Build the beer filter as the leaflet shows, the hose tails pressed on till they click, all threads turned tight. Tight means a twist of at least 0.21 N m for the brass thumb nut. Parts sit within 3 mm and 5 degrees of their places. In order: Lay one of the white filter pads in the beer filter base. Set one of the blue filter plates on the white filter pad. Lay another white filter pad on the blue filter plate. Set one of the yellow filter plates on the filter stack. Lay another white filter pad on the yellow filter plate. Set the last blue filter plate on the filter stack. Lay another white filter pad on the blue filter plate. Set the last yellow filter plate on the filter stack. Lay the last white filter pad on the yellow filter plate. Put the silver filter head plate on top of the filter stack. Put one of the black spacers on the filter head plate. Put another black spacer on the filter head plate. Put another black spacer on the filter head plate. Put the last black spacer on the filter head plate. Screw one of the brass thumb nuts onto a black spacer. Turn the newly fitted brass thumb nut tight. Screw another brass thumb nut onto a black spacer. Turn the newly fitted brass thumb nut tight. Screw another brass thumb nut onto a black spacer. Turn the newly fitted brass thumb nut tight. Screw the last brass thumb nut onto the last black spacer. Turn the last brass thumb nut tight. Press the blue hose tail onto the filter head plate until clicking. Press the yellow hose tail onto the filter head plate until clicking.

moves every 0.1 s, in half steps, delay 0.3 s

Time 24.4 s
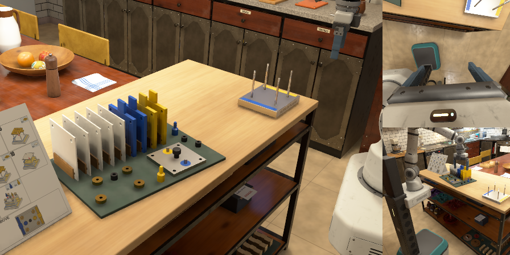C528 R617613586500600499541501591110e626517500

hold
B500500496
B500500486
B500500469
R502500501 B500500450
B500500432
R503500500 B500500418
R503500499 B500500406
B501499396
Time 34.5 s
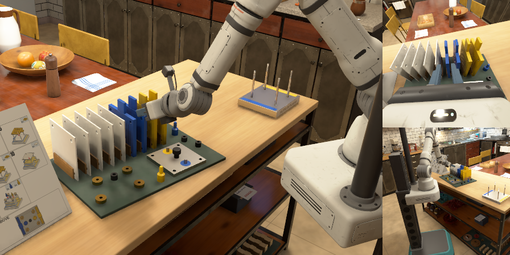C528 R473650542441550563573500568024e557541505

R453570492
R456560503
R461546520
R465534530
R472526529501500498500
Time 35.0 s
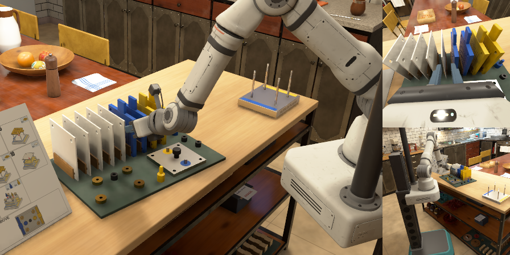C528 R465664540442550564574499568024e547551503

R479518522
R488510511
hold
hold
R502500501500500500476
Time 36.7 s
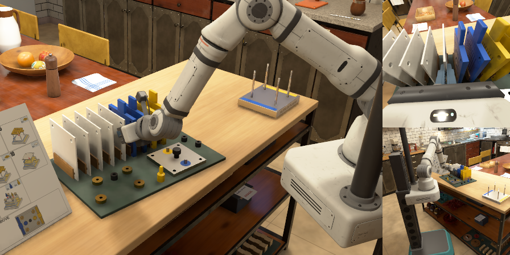C528 R457670546442551564574499568003e540561507

R501408510492500505500
R501400517487500509500
R503392525481500514500
R506390535479500515500
R515394543474500514500
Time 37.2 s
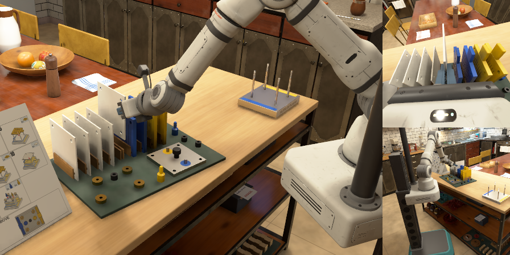C528 R457651548441552562574503568003e549549508

R528410556475500510500
R547428568474502507500
R564456579475502503500
R573476582474502500500
R580490582475502498500
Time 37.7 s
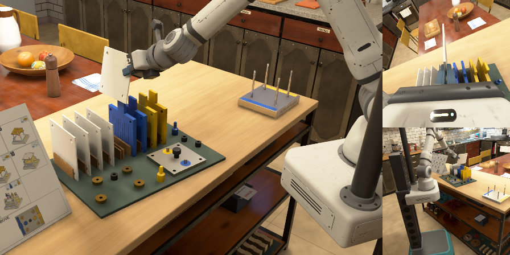C528 R461626558435556551572524565003e567533514

R580494582475502498500
R584500580476502497500
R584504580477500499500
R586510576476498501500
R588514575476498501500
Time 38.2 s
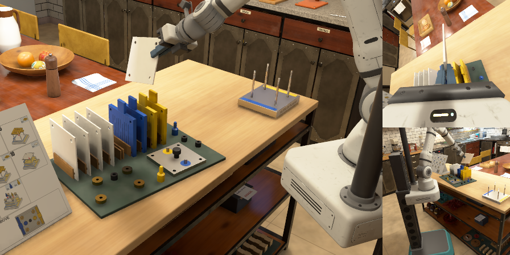C528 R478621577436566540573537557003e584525523

R589516573476498504500
R588520570476498504500
R589520569475498506500
R590522567475498506500
R590522567476498508500
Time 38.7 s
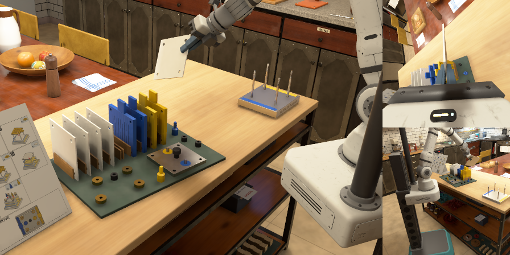C528 R499623596435572524572549548003e594523532

R591522565478498512500
R591520565480500513500
R592520564479502515500
R591520562479502518500
R592522561480502520500
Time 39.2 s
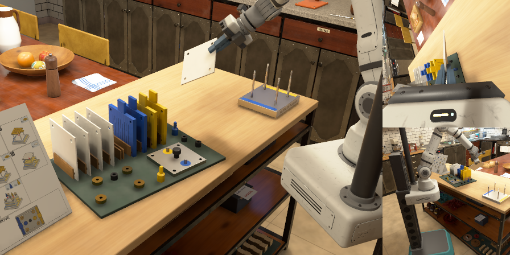C528 R522628613429570507567564538003e600527546

R593522562483504523500
R594522560485506524500
R594522560487508525500
R594522560487508525500
R596522558488510526500
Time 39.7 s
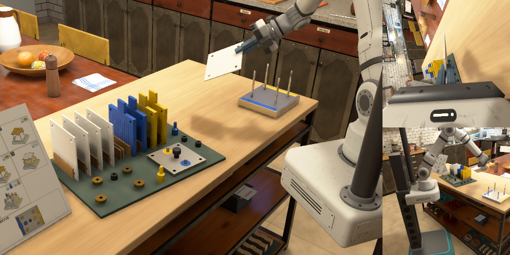C528 R548634630417556497554581523003e610535564

R597522557490512527500
R597524557492512528500
R598526555492514528500
R596530554494514527500
R595532551496514528500
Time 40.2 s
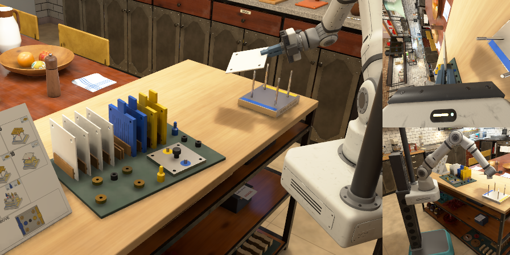C528 R572639645407536500535593510003e625548580

R588540544496514526500
R575546538495512523500
R547542523498508515500
R521536511
R503522502499502502500
